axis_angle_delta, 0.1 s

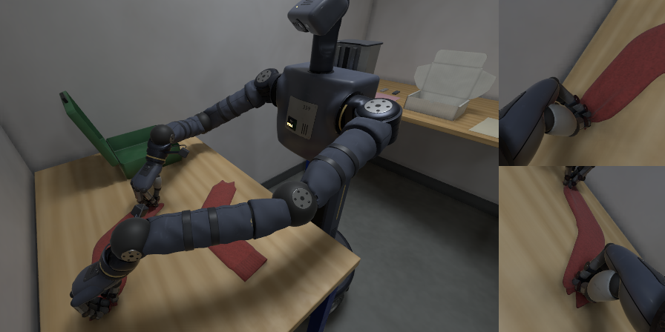R 609 -132 15, 2 1 -100, 88 47 3, 0, tips 12 42 124, 21 47 124, 1 51 125, -13 47 122, -28 49 110. L 777 118 16, 3 -1 -100, -90 43 -3, 0, tips 14 -38 125, 21 -50 125, 5 -51 125, -13 -47 122, -27 -49 110. Base. Camera 662 525 540, -45 -70 -56, -83 56 -2

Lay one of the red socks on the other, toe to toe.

right position: -0.1 0.1 0.6; rotation: 0.09 0.99 -0.11 0.2; thumb: 0.8 3.8 -2.2; index: -0.3 -1.8 -0.9; middle: 0.3 -1.1 -0.5; little: 0.0 0.0 0.0
left position: -0.1 0.2 0.4; rotation: 0.51 0.84 0.18 0.2; gripper: 0.0; thumb: 0.6 -4.2 -2.3; index: -0.3 2.2 -1.1; middle: 0.0 1.1 -0.6; ring: 0.0 0.0 0.0; little: 0.0 0.0 0.0
base: 0.0 0.0 0.0
